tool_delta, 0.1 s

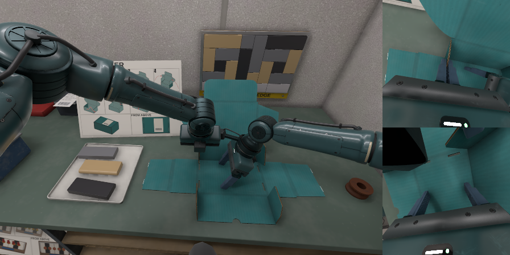R 107 494 371, -38 92 3, 6 0 100, 84. L 27 434 427, 1 92 39, 100 0 -5, 3. Base. Camera 1382, 0 63 78, 100 0 0

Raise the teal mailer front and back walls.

R497501505499500501499 L471502504499504501502 B500500500
